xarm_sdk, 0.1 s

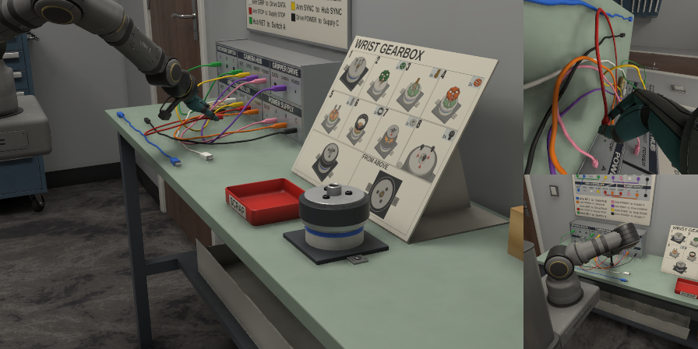R 568 43 857, 74 -6 -67, 8 100 0, 1, tips 13 29 104, 13 47 105, 5 38 53. Base. Camera 58 -1551 1224, 35 89 -30, 93 -38 -4
arm.set_servo_cartesian([568.3, 43.1, 857.4, 179.9, 48.1, 175.6])
arm.set_gripper_position(11)
arm.move_thumb(12.8, 28.8, 104.1)
arm.move_index(13.4, 47.0, 105.4)
arm.move_middle(5.3, 37.8, 52.9)
base.move(0.0, 0.0, 0.0)

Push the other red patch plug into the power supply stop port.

arm.set_servo_cartesian([576.3, 40.6, 857.5, 179.6, 50.6, 178.4])
arm.set_gripper_position(0)
arm.move_thumb(15.4, 51.6, 94.2)
arm.move_index(17.4, 26.0, 94.9)
arm.move_middle(5.3, 37.9, 52.9)
base.move(0.1, 0.1, 0.0)
